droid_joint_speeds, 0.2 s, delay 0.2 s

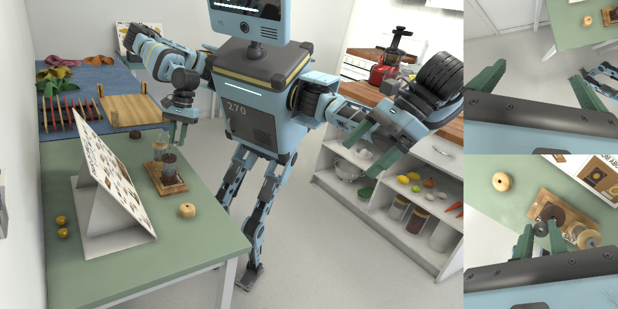R joints 141 23 -106 114 -86 71 68, 462 -47 189, 24 7 -97, 35 -94 2, 25. L joints 117 67 -40 69 95 -115 -40, 497 527 390, 33 -39 -86, -76 -65 0, 110. Torso joints 403. Base. Camera 1127 622 678, -73 -48 -49, -60 80 11

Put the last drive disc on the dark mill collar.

[0.00, 0.02, 0.00, 0.02, 0.00, 0.00, 0.00, 1.00, 0.00, 0.00, 0.00, 0.01, 0.00, 0.00, 0.01, 0.00, 0.000, 0.000, 0.000, 0.00]
